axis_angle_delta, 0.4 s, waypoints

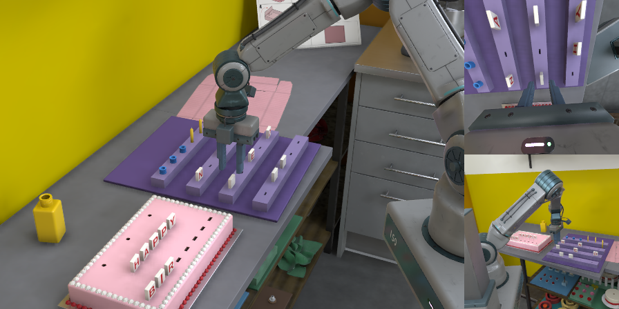R 451 -327 86, 0 0 -100, -88 48 0, 30. Base. Camera 599 847 804, -11 -86 -50, -99 13 0

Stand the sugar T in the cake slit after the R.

position: 0.0 0.0 -3.5; rotation: -0.01 0.02 -1.00 0.5
base: 0.0 0.0 0.0
